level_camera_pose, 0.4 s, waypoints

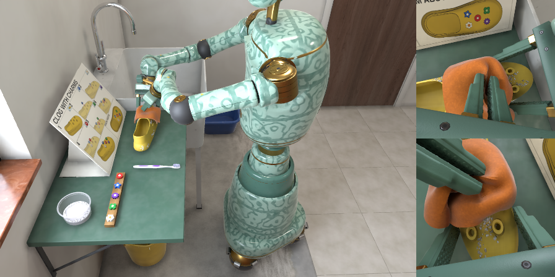R -269 881 1240, -4 80 -59, -100 0 7, 75. L -269 830 1199, -52 82 25, 43 -1 90, 7. Base. Camera 939, 0 64 77, 100 0 0
R433720560496580441400500507075 L433708550448582525543499590007 B500500500

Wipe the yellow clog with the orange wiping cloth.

R433720560495580440400500508070 L436708551447581525543500590008
